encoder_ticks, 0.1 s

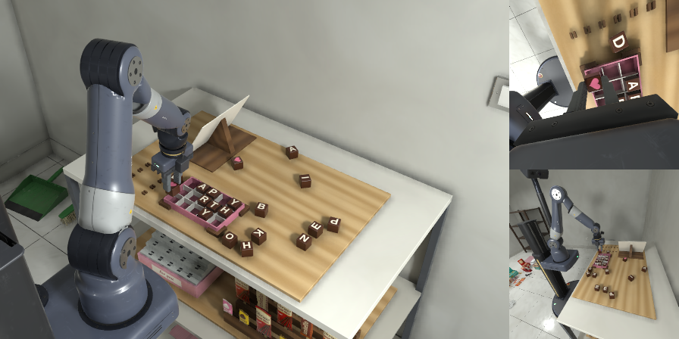R joints -19 29 106 12 43 -79, 409 149 89, 1 15 -99, 100 -2 0, 29. Torso joints 520. Base. Camera -393 -717 1085, 62 46 -63, 59 -81 0
1837,2376,3255,2180,2534,1154,29,520,0,0,2048

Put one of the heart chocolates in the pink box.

1839,2382,3255,2181,2529,1145,27,520,0,0,2048
